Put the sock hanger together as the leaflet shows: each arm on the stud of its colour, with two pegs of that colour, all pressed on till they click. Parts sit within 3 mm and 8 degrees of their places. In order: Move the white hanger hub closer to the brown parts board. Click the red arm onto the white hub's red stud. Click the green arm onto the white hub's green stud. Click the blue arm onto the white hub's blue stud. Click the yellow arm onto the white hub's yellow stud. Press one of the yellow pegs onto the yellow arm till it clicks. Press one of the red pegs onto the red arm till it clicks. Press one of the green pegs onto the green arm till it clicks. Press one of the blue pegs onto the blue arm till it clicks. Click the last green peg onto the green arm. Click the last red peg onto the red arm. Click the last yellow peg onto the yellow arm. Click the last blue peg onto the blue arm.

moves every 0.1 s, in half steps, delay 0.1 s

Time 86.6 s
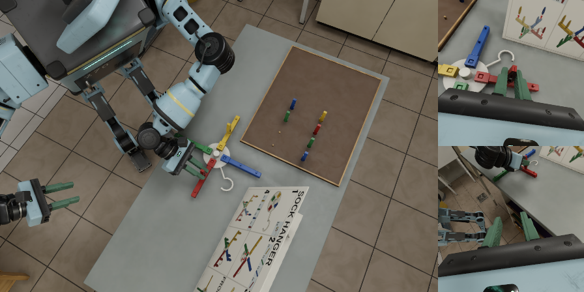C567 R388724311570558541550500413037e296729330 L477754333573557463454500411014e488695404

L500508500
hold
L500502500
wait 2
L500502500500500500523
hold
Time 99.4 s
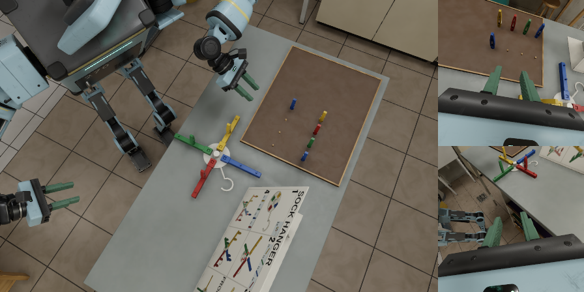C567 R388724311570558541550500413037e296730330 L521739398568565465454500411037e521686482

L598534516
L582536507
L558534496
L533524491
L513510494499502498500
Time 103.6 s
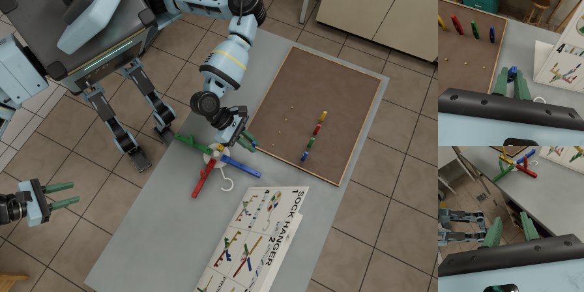C567 R388725311570559541550500413037e296730330 L515741348568564465454500411014e511683433

L474544479
L491534492
L500516500
hold
hold
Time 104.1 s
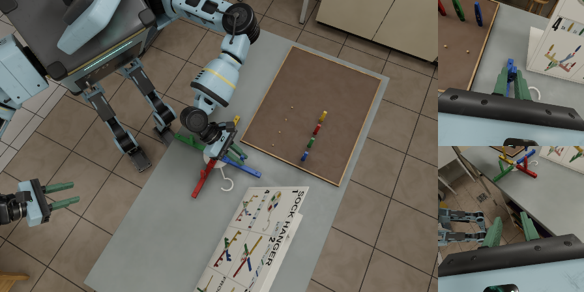C567 R388724311570559541550500413037e296730330 L508750342568564465454500411014e507689425

L500500500
L498502501
L496504501501500497500
L494508502
L496512501
L498514501
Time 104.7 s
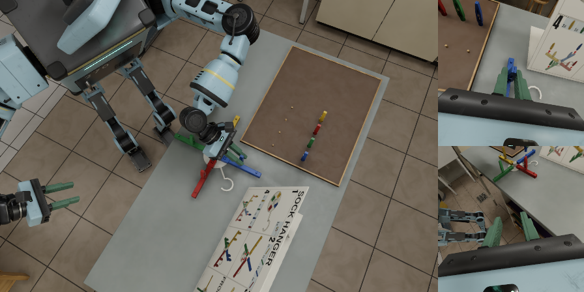C567 R388724311570558541550500413037e296730330 L508751343569564465454501411014e507689424

L500514500e496498495
L500514500e496500495
L500512500
L502514499
L502520499
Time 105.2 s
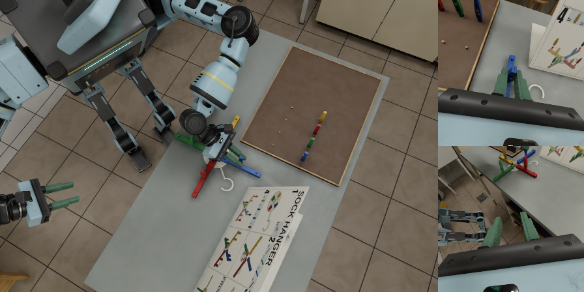C567 R388724311570558541550500413037e296730330 L507754343569563465454500411014e507690424

L502526499
L504532499
L504536499
hold
hold
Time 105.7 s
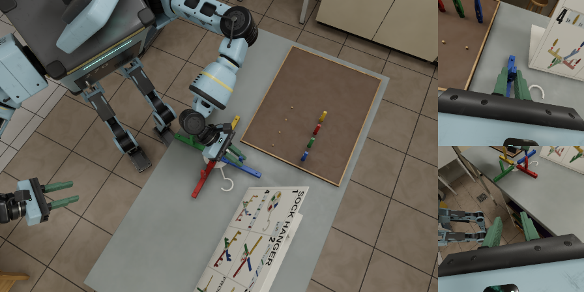C567 R387724312570558541550500413037e296730330 L507754343570561464454500411014e507691423

L504522499
L502508499
L500492500
L500480500
L500480500
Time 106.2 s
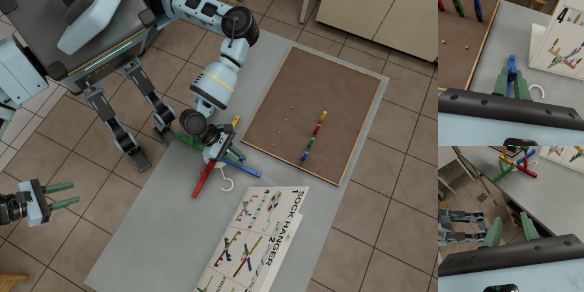C567 R388725311570558541550500413037e296730330 L507753343569564465454501411014e507690424

hold
hold
L500500500
hold
L502504499499498498500
L501510497
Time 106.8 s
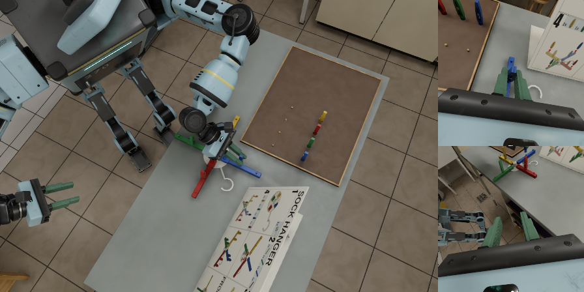C567 R388724311570558541550500413037e296730330 L507751343569564465454501411014e507689424

L501514497497500499500
L502514499
L500514500
L502514499
L502516499
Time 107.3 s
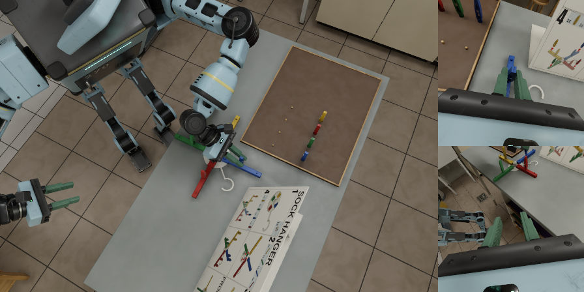C567 R388724311570559541550500413037e296730330 L508754342570562465455500411014e507691423

L502520499
L504526499e496506493
L504528499503500501500
hold
hold
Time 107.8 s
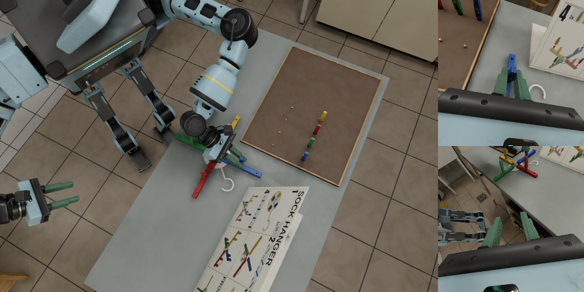C567 R387724312570558541550500413037e296730330 L508756342570561464455500411014e506692423

L500510500
L499502503
L499496503
L498492501
L500492500
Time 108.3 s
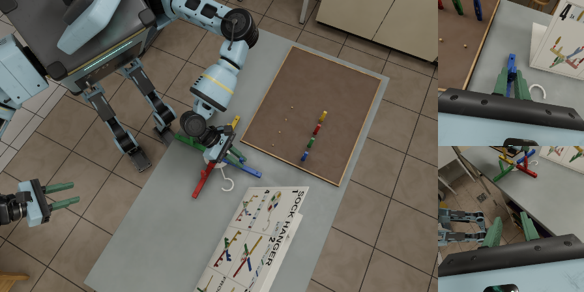C567 R388725311570558541550500413037e296730330 L508756342570563465455501411014e506691423

hold
hold
hold
hold
L500504500
L500508500
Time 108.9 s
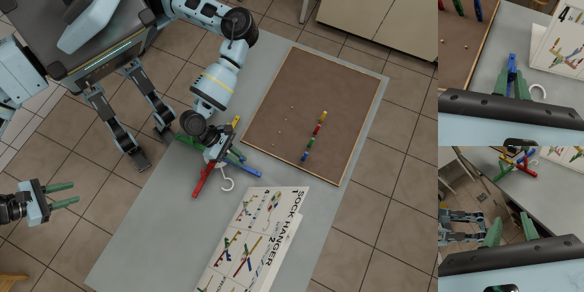C567 R388724311570558541550500413037e296730330 L508755342570563465455500411014e506691423

hold
hold
hold
L500502500500500500523
hold
hold
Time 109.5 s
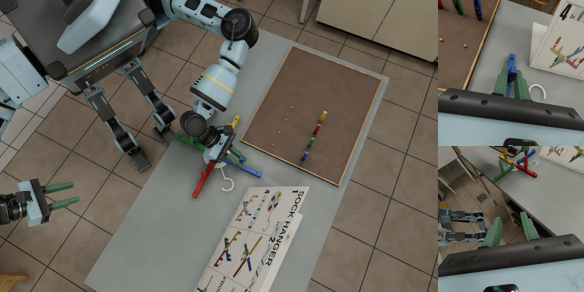C567 R388724311570558541550500413037e296730330 L508756342570562465455500411021e506692423

hold
hold
hold
L489490506
L471474516
L459454528
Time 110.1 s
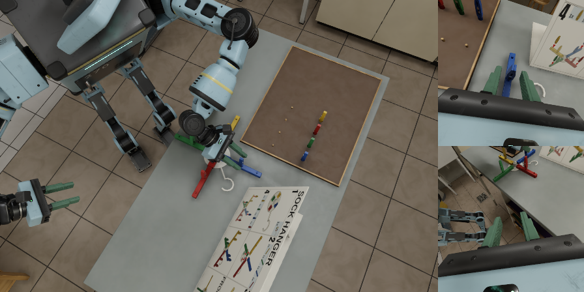C567 R388725311570559541550500413037e296730330 L506754343570563465455500411037e506691423

L454438540501500502500
L477434545e509454529
L519440546501500504500e524454555
L561456543504500505500
L586476533504500505500
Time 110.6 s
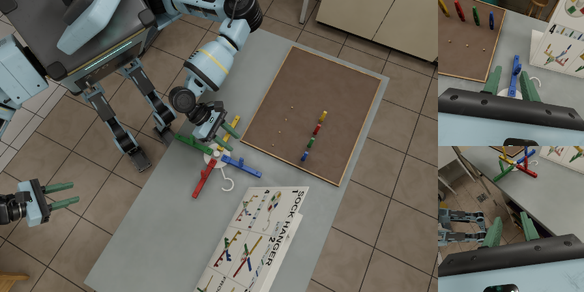C567 R388725311570558541550500413037e296730330 L503738354568564465454500411037e509681430

L596492523
L599502520501500504500
L599506520501500504500e524510561
L597510521503500503500e517506553
L597514521503500503500e515512546
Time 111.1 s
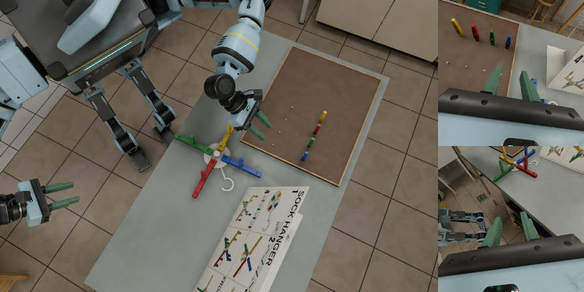C567 R388724311570558541550500413037e296730330 L529738361565568466454500411037e518682449

L597520519501502504500e514516542
L593526514
L584536506501500502500
L566536497
L546532491
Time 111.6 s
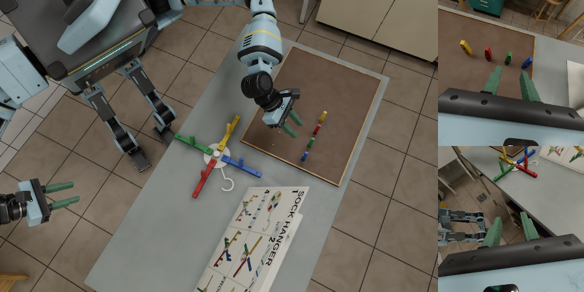C567 R388725311570559541550500413037e296730330 L555746365563571467454500411037e521688458

L527522491500500500500
hold
hold
hold
L500500500
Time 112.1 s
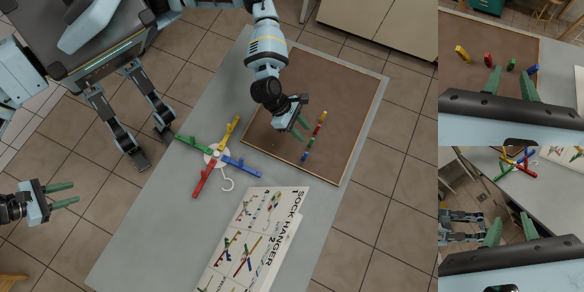C567 R388724311570558541550500413037e296730330 L558749364563571467454500411037e521690456

L501504497
L512516492
L523528486
L527534485
L525532486
L520526489
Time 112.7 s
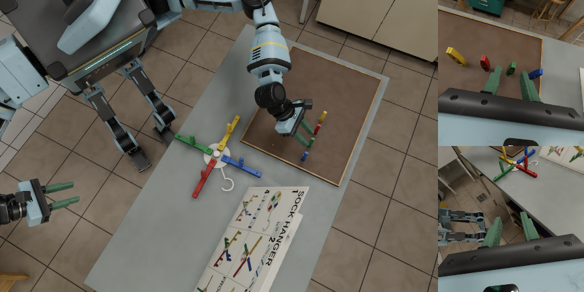C567 R388725311570559541550500413037e296730330 L563754361563571467454500411037e520693453

L514518491500502500500
hold
L502502499
hold
hold
L501500502500500500463
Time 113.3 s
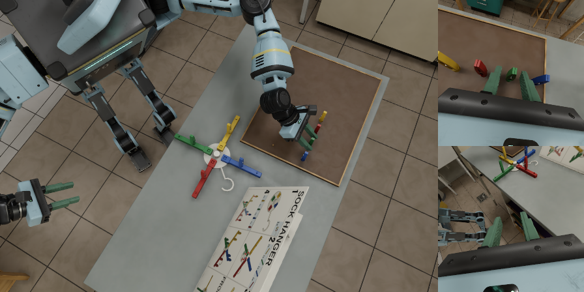C567 R388724311570558541550500413037e296730330 L566759360562571467453500412037e520696450

hold
hold
hold
hold
hold
L500490500
